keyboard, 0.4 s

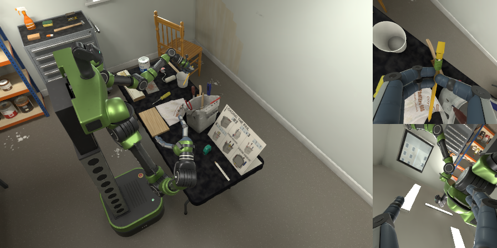R -80 870 699, -55 -5 83, -71 55 -43, 122, tips 0 -70 145, 12 69 147, -12 69 146. L 21 1290 1627, 40 90 19, 83 -27 -49, 0, tips 0 9 128, 12 -8 131, -12 -7 131. Base. Camera 1565, 0 77 64, 100 1 0

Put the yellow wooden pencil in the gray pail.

R> r5 x1 L> a1 r5 thumb 0 1 1 index 0 1 -1 middle 0 0 -1
